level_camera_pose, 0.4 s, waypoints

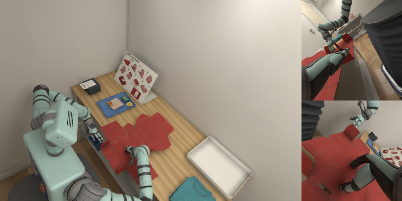R -8 1197 663, 0 100 1, -60 -1 80, 57, tips 13 5 104, 18 74 105, 4 74 105. L -270 1189 776, 0 98 -20, -83 11 55, 25, tips 46 -88 62, 23 -120 81, 3 -129 85. Base. Camera 2012, 8 70 71, 99 -11 0
R498799416500600501440499580057t500500500i500500500m500500500 L432797444500598480417511555025t500500500i500500500m500500500 B500500500

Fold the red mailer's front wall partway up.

R498801416500600500440500580059t500502500m499508501 L430816446525593472425537554025t499500500i500500499m500500501
